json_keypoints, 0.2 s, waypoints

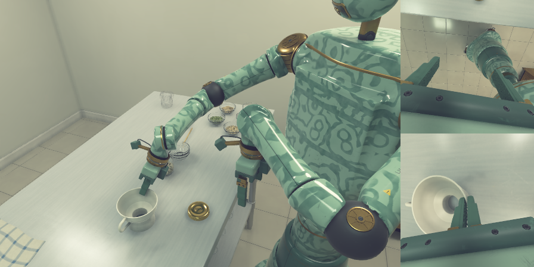R 605 -196 79, 45 -4 -89, -49 -85 -20, 4. L 343 32 188, 0 -1 -100, -79 -61 1, 102. Camera 653 512 729, -28 -79 -54, -93 36 -4
{"right": {"points": [551.3, -190.5, 186.5, 610.6, -185.5, 81.6, 598.9, -205.7, 76.8]}, "left": {"points": [343.8, 32.5, 308.2, 295.0, -5.6, 188.6, 391.5, 69.0, 187.7]}}

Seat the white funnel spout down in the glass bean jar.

{"right": {"points": [550.6, -190.5, 203.0, 608.9, -187.6, 97.6, 599.0, -204.7, 93.6]}, "left": {"points": [343.8, 32.2, 308.1, 295.2, -5.7, 188.5, 391.7, 68.9, 187.8]}}
